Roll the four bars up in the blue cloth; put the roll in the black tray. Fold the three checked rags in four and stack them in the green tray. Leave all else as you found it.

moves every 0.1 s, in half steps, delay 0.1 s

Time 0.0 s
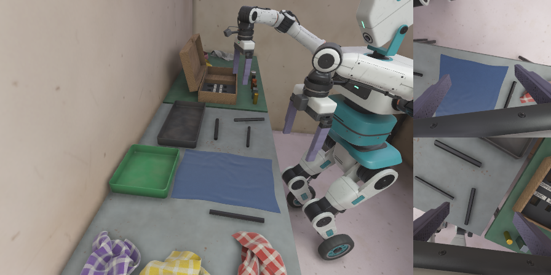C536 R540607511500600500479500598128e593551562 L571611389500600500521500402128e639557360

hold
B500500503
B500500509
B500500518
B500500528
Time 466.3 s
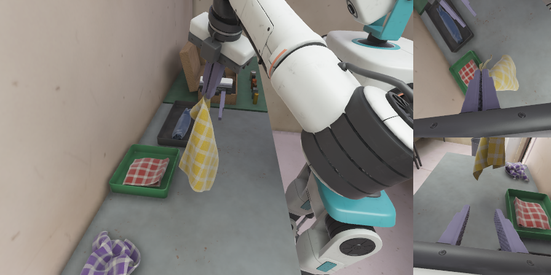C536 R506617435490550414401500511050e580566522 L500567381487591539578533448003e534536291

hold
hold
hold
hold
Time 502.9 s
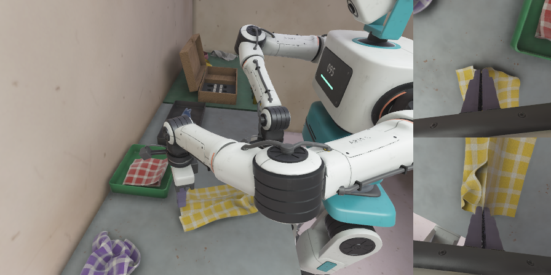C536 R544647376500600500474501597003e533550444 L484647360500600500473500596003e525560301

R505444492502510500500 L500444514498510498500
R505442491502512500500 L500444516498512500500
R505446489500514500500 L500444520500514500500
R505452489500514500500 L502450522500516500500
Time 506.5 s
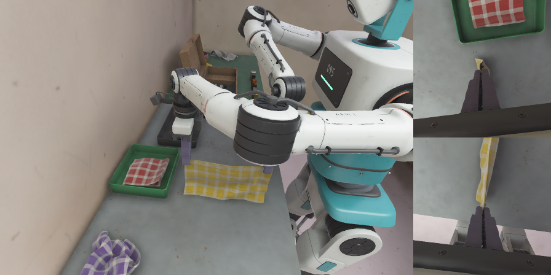C536 R548629378500600500511500599003e535537447 L486629385500600499511501599003e520552318

R502522518 L502522518
R501510508 L501512510502500500500
R500504500 L500504502
R499508492 L499508490
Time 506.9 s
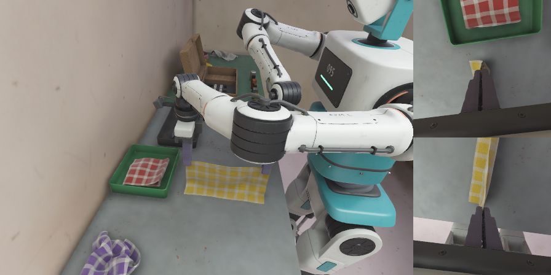C536 R549633381500600500511500599003e535539450 L486633389500600500511500599003e519554322

R498518484 L498516482
R497528473 L497528473
R498532468 L498534468
R497530470 L497530470
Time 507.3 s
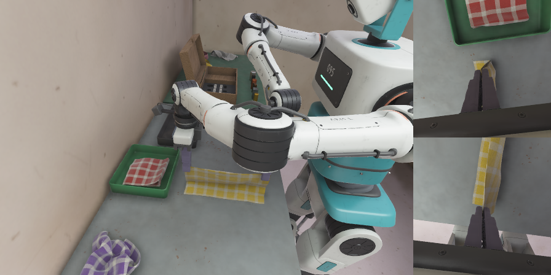C536 R548637377500600501511499599003e534542446 L486637384500600500511500599003e520556319

R496522477 L496522477
R499512490 L499512490
hold
hold
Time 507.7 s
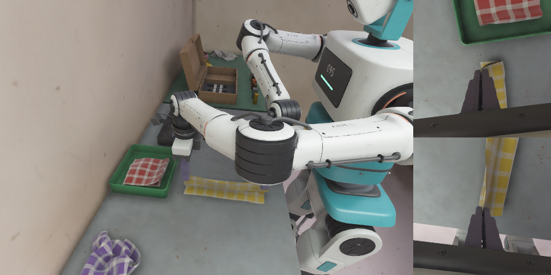C536 R548641373500600500511500599003e534546441 L485641380500600500511500599003e520558315

hold
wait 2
R500482504 L500482504
R501460508e501492508 L501460510e499474506
R502440516e505460527 L502438516
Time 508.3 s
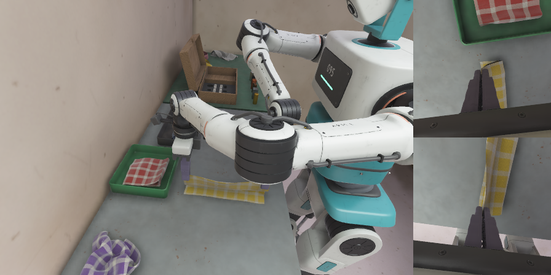C536 R548640374500600500511500599003e534545442 L485640380500600500511500599003e520558316

R504428523e508448533 L504428523
R503432527e508456537 L503432527
R503448530e506472539 L503448528
R504470535e506480537 L504470535
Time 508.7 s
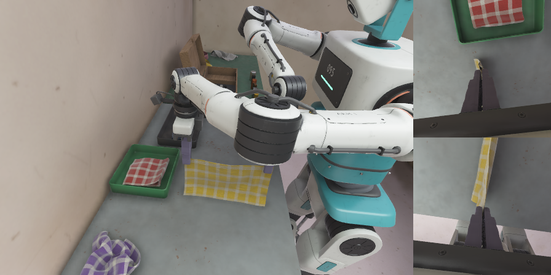C536 R548626378499600500511500599003e535536449 L486626385500600500511500599003e520550318

R504484539 L504484541
R505492547 L505492547
R506494553 L506494553
R508496557 L506496557
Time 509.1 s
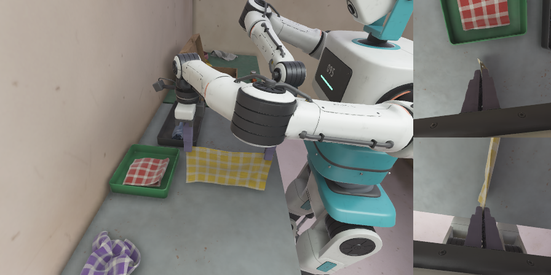C536 R549621386500600500511500599003e537533458 L487621394500600500511500599003e519548326

R506498555 L506498555
R505498549 L507498549
R505500543 L505500543
R504508535 L502506534
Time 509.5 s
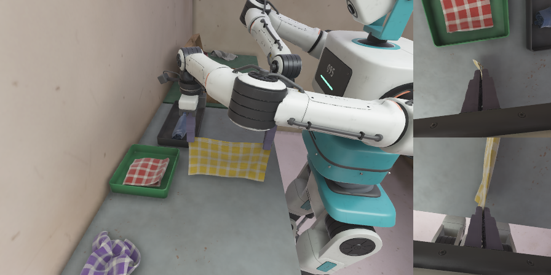C536 R550620398500600500511500599003e539532470 L488620405500600500511500599003e519548337

R501516524 L501516524
R499518506 L499520506
R499520490 L499520490
R498520478e489506473 L498520478
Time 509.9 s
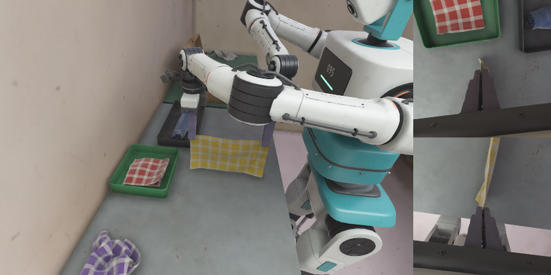C536 R551623403500600500511500599003e540534474 L489623410500600500511500599003e520550342

R497520472e490504467 L495520469
R496520467 L496520467
R496518465 L498518468
R497512472 L497512472
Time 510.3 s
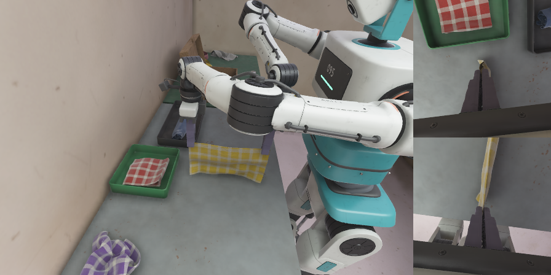C536 R550628398500600501511499599003e537535467 L488628405500600500511500599003e519552336

R498508480 L498510480
R499504490498500500500 L499506490
hold
hold
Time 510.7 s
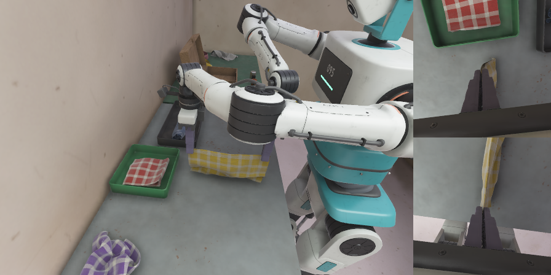C536 R550630393500600500511500599003e536537463 L488630400500600500511500599003e519553332

hold
hold
R500500500
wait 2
R499492494 L499492494
R499486488 L499484488
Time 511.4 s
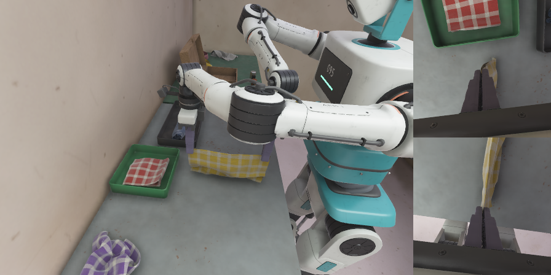C536 R550629393500600500511500599003e536537463 L488630400500600500511500599003e519553332

R498482482 L498482480
R496484477 L497484475
R497492475 L497492475
R497502473 L497500475
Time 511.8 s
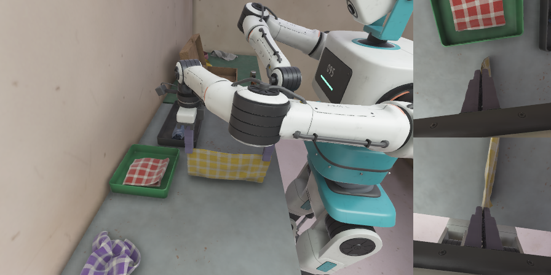C536 R549626389500600500511500599003e536536460 L487626396500600500511500599003e519551328

R497506473 L499506476
R497510475 L499510476
R498514478 L498516478
R498518482 L498518482
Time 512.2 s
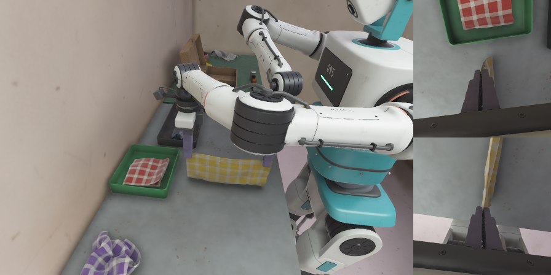C536 R549628383500600500511500599003e535537454 L487628390500600500511500599003e519551324

R499512490 L497512490
L498504496
hold
hold
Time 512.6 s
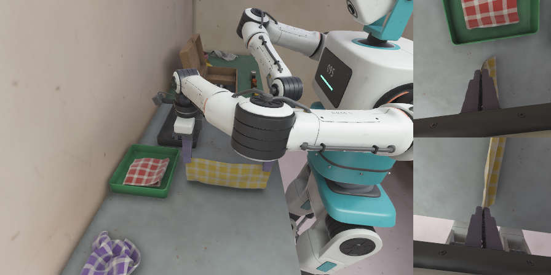C536 R549630381500600500511500599003e535539452 L486630388500600500511500599003e520552322

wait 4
R499502508 L501502508
R500504516 L502504516
R504506523 L502506522
R503508527 L503508527
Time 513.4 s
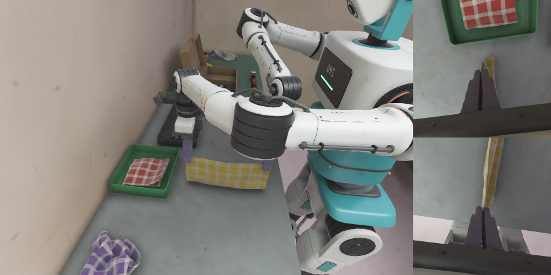C536 R549630383500600500511500599003e535539453 L487630390500600500511500599003e519553323

R503508527 L503508527
R503508525 L501508524
R502506520e503494512 L502506520
R502504514 L502504516
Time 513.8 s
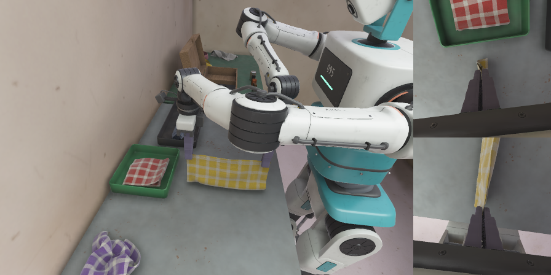C536 R549632389500600500511500599003e535539458 L487632396500600500511500599003e519554328

R501502508 L501502508
hold
hold
hold
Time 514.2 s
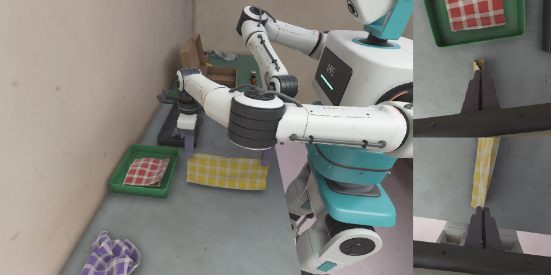C536 R550632391500600500511500599003e535538460 L487632398500600500511500599003e519554330

hold
hold
hold
hold
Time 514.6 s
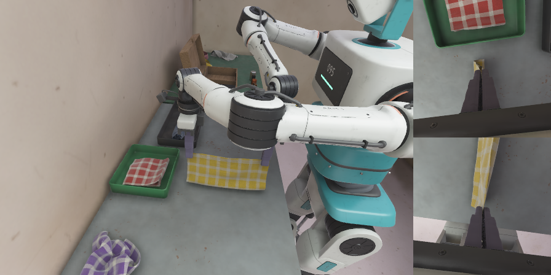C536 R550632391500600500511500599003e535538460 L487632398500600500511500599003e519554330

hold
hold
hold
hold
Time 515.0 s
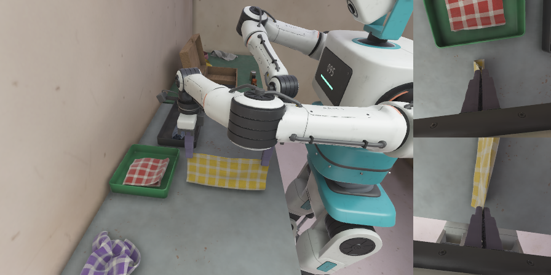C536 R550632391500600500511500599003e535538460 L487632398500600500511500599003e519554330

hold
hold
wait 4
R500500502 L501498510
R499500506 L502498520
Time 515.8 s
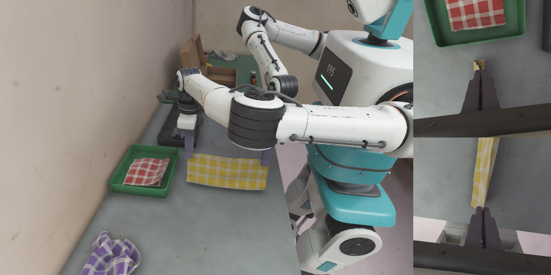C536 R550632391500600500511500599003e535538460 L487632398500600500511500599003e519554330

R501500508 L503498525
R501500506 L504500521
R500504504 L503504512
R500510500 L500510504
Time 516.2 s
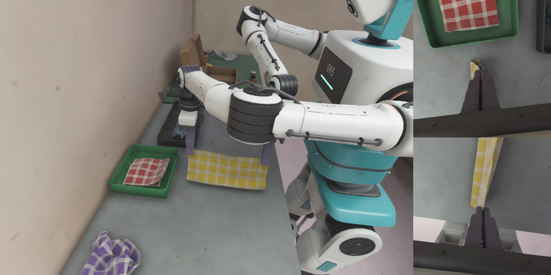C536 R550632392500600500511500599003e535538461 L488632402500600500511500599003e519554334

R501512494 L499514494
R499512488 L498514486
R498512482 L496512477
R496512477 L497510473
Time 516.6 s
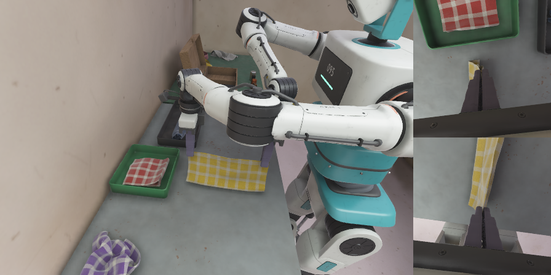C536 R550635391500600500511500599003e535540459 L488635401500600500511500599003e519555334

R496508479 L499508476
R500504486 L498506482
R499502492 L499502492
hold
